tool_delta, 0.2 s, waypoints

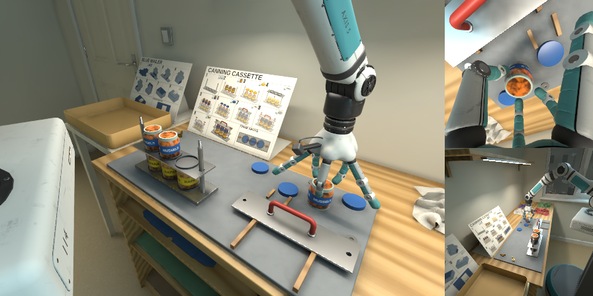R 252 355 456, 0 100 0, 56 0 83, 64, tips 0 -40 147, 113 -37 129, 23 32 146, -23 33 147, -111 -36 131. Base. Camera 1252, 0 48 88, 100 1 0

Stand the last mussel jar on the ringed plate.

R500500500500500500489t500507500i500500500m496494500r504494500l499499499
